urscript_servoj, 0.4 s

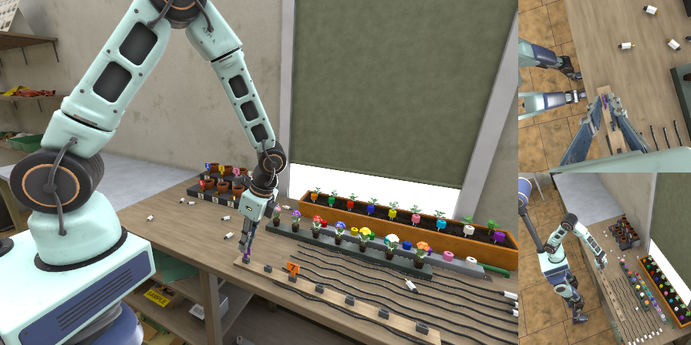R joints 40 32 3 123 19 37 -145, 346 -169 83, 0 28 -96, 100 1 0, 16. Torso joints 442. Base. Camera -149 -494 516, 82 46 -35, 49 -87 -1
servoj([0.7022, 0.5589, 0.0446, 2.1424, 0.3356, 0.6409, -2.5312])
rq_move(225)
set_torso([0.442])
set_base([0.000, 0.000, 0.0000])

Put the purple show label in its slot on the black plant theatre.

servoj([0.7053, 0.5709, 0.0483, 2.1435, 0.3385, 0.6259, -2.5357])
set_base([0.000, 0.000, -0.0001])
